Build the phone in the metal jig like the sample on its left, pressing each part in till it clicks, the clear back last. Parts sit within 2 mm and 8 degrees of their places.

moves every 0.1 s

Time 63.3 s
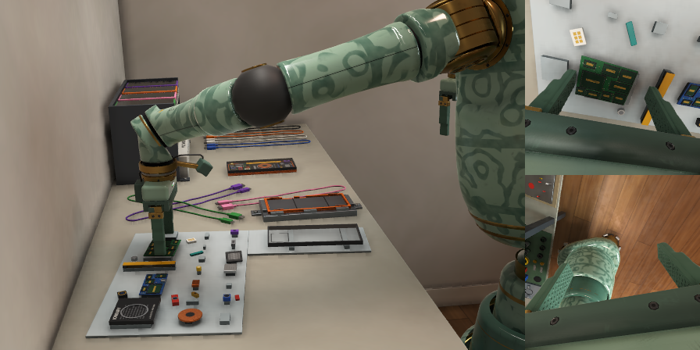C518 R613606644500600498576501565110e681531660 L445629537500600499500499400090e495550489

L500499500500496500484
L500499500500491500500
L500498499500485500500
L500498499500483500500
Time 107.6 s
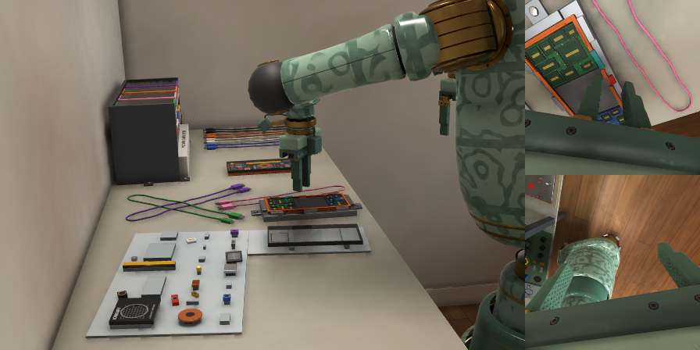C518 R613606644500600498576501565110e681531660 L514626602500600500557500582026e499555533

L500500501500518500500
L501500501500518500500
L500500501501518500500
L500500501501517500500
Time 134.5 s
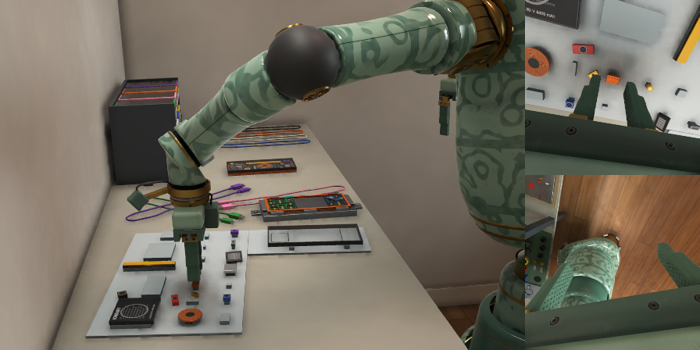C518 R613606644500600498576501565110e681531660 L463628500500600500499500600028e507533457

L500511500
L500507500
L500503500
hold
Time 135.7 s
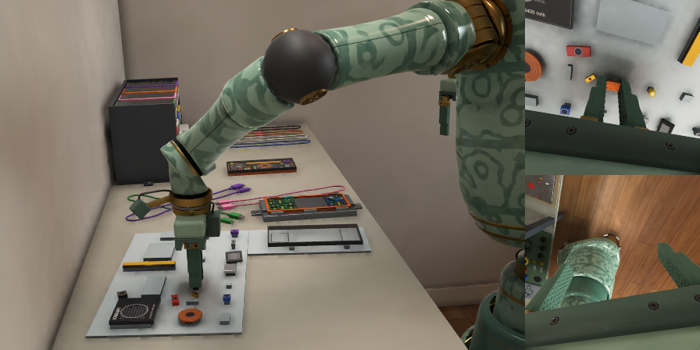C518 R613606644500600498576501565110e681531660 L464631501500600500500500600017e507534458

L510484520500499500500
L515483529
L519484538500499500500
L521487542
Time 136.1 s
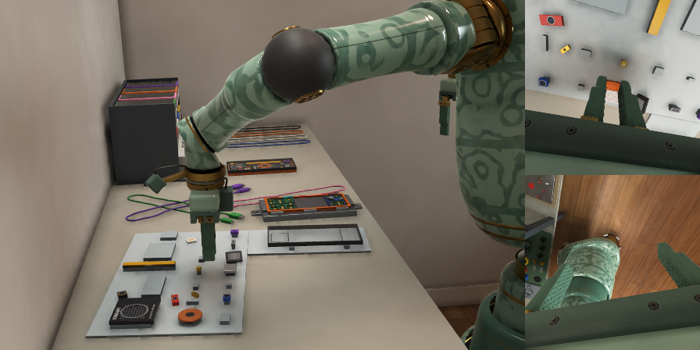C518 R613606644500600498576501565110e681531660 L469624511499600500499500600017e506534459

L522489544500499500500
L522491545500498499500
L523494545e485506526
L523495545501499500500e485505530
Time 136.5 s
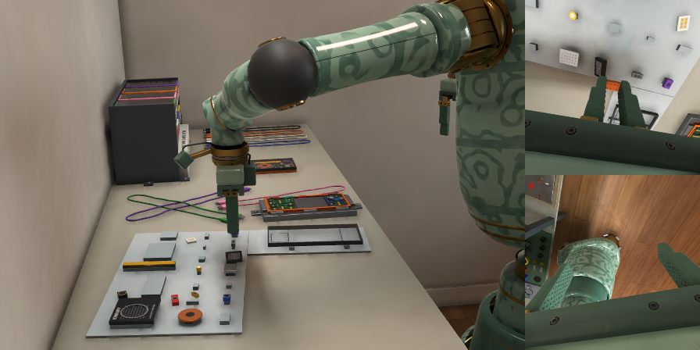C518 R613606644500600498576501565110e681532660 L480620533500600499497501600017e500538469

L522495545501498500500e487509530
L523498544
L522499545500499500500
L522499546
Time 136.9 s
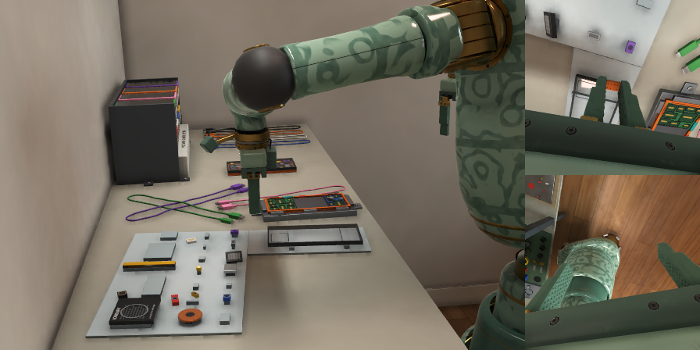C518 R613606644500600498576501565110e681532660 L489619553500600500494500600017e495542484

L523500546500499500500
L523501545501498500500
L522504544
L522506543500499500500
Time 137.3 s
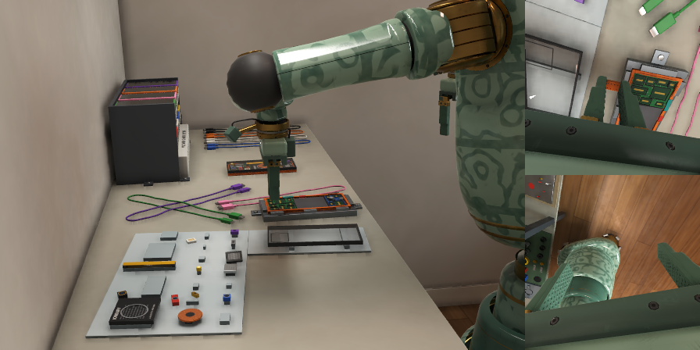C518 R613606644500600499576501565110e681532660 L499619573499600500492500600017e492547503

L520508540500499500500
L517509533
L512511522501499500500
L507511512
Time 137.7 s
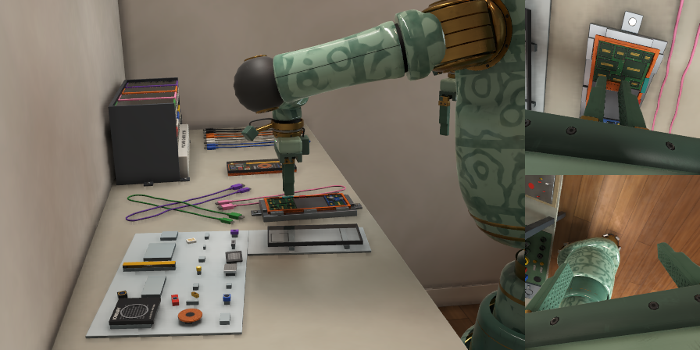C518 R613606644500600498576501565110e681532660 L506624588500600499491501600017e494551518

L503507505501499500500
hold
hold
hold
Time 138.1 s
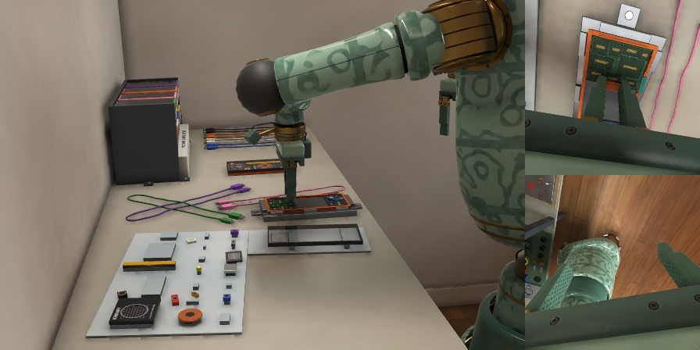C518 R613606644500600498576501565110e681532660 L507626589499600500490500599017e495552520

L500504500
L500507500
L500507499
L500506499
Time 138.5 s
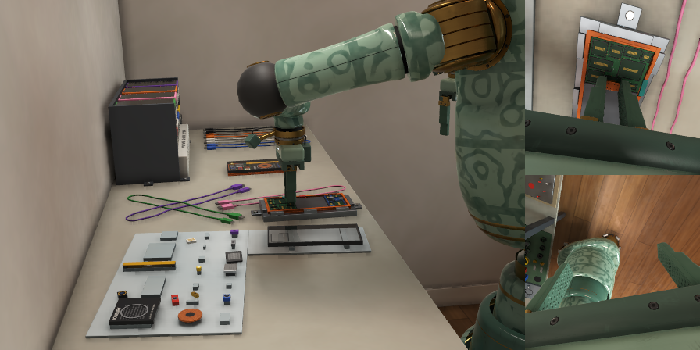C518 R613606644500600498576501565110e681532660 L507628589500600500490500599017e495553520

L500504500
L500503500
L500504500
L500505499
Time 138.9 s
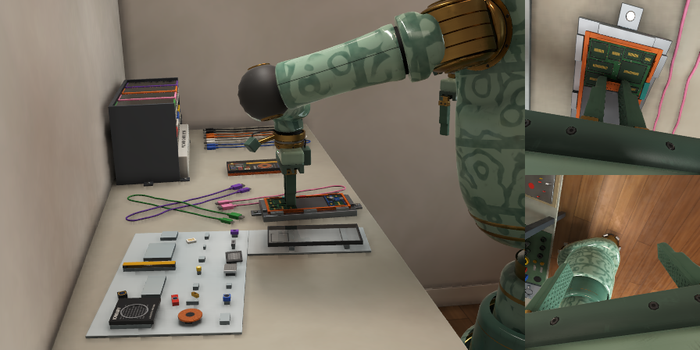C518 R613606644500600498576501565110e681532660 L507629589500600500490500599017e495554520

L500508499
L500510499
hold
hold
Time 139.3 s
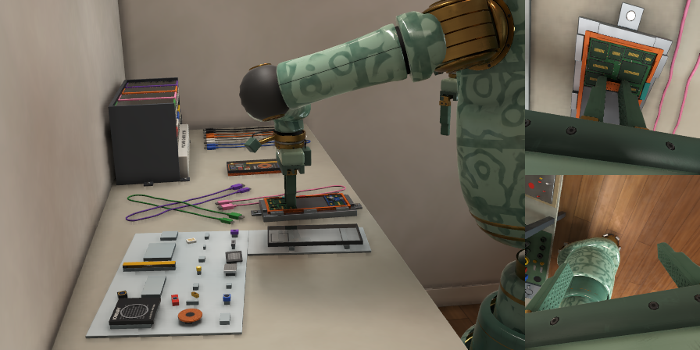C518 R614606644500600499576501565110e681532660 L507630589499600500490500599017e495554520

L500505499
L500501499499500500510
L500500499500500500506
hold
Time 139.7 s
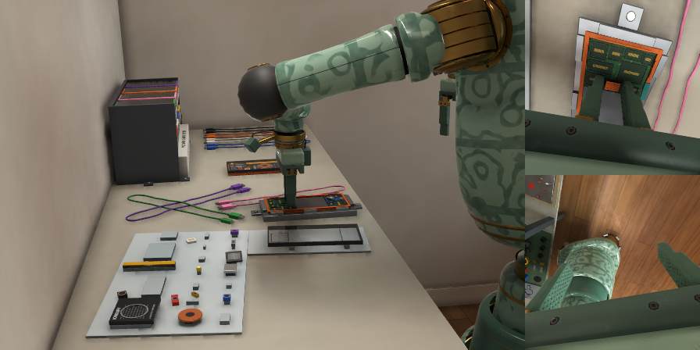C518 R613606644500600498576501565110e681532660 L507630589499600500490500599023e495554520

L500500500500500500500
hold
L501496500
L501492500
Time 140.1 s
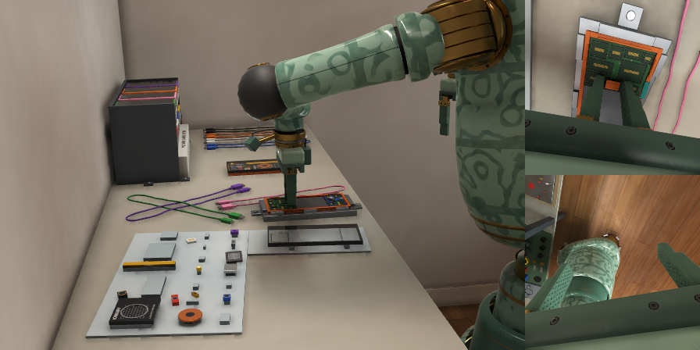C518 R613606644500600498576501565110e681532660 L507629589499600500490500599023e495554520

L500493500
hold
hold
L500499499500500500477
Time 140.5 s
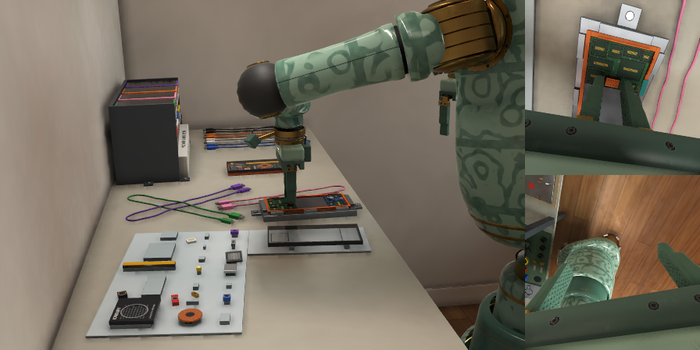C518 R613606644500600498576501565110e681532660 L507628589499600500490500599023e495553520

hold
hold
L500500500
hold
L500502500
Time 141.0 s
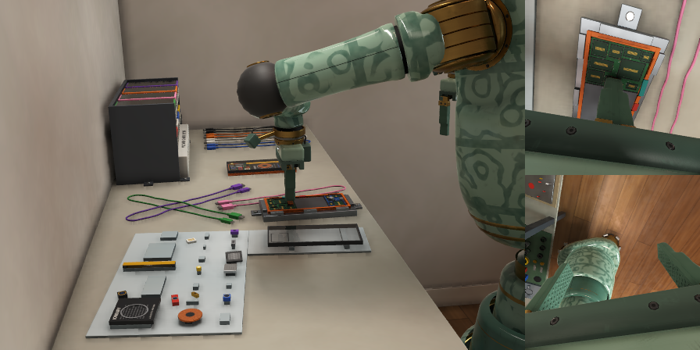C518 R613606644500600498576501565110e681532660 L507628589499600500490500599000e495553520

L500504500
L500506500
L501507499
L501508499
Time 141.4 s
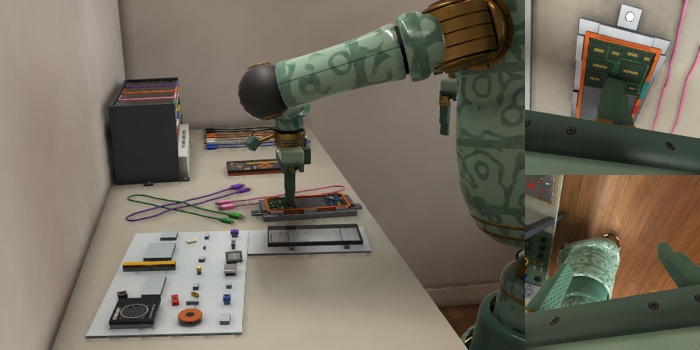C518 R613606644500600499576501565110e681532660 L507629589499600500490500599000e495554520

L501511499
hold
hold
L501505499
L501499499
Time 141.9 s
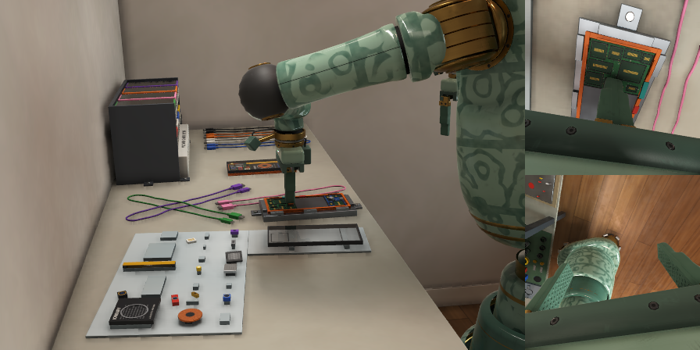C518 R613606644500600498576501565110e681532660 L507629589499600500490500599000e495554520

L501494499
L500489498500501500500
L497488490500504500500
L493490481500508500538
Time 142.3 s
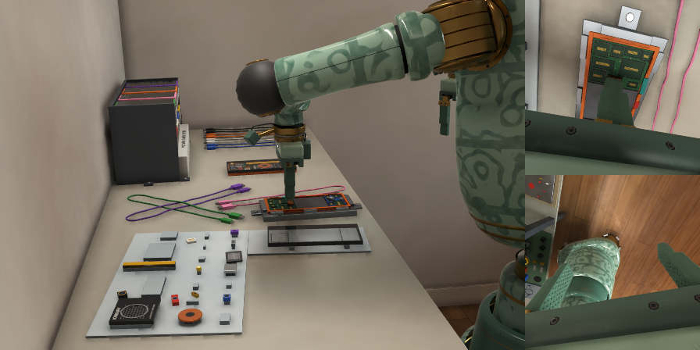C518 R613606644500600498576501565110e681532660 L506625588499600500493500600000e494552518

L490490474500513500500
L488490470500517500500
L488491468500519500500
L488492467500519500500
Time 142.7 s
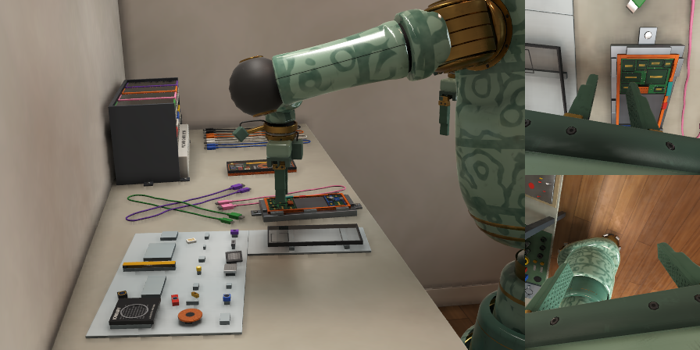C518 R613606644500600498576501565110e681532660 L502622577499600500513500599038e492549505

L487494467500519500500
L487495467499519500500
L487495467499518500500
L488496467500518500500
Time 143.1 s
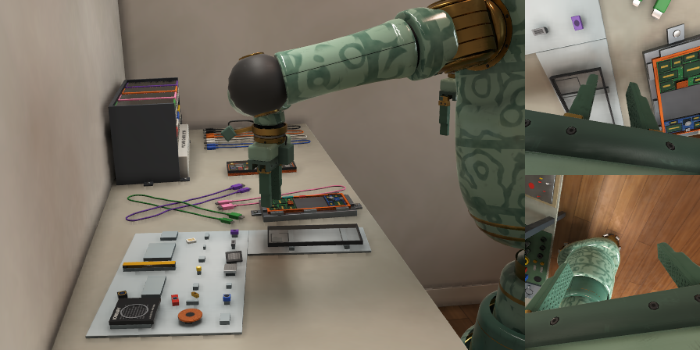C518 R613606644500600498576501565110e681532660 L496619562499600500541500591038e493545490

L488497467500519500500
L487498466499519500500
L487498467499519500500
L487499467500519500500
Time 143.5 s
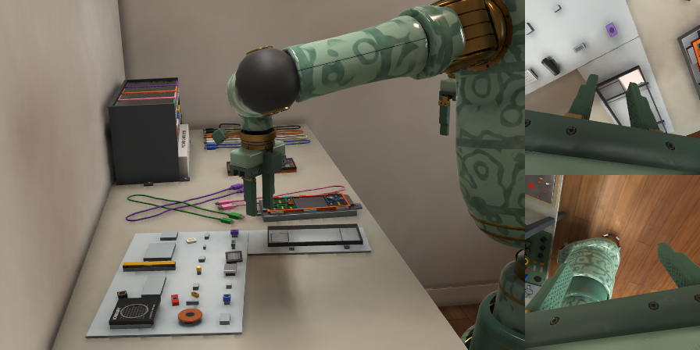C518 R613606644500600498576501565110e681532660 L490618546499600500568500573038e497542476

L487500466500519500500
L487502466499519500500
L487503467499519500500
L487504467500519500500
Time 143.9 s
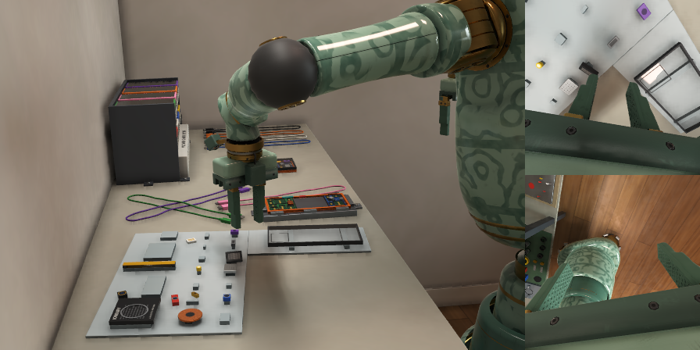C518 R613606644500600498576501565110e681532660 L485618533500600500584500554038e502537465

L487506467500519500500
L488508469500519500500
L490511473500519500500
L492513478500519500500
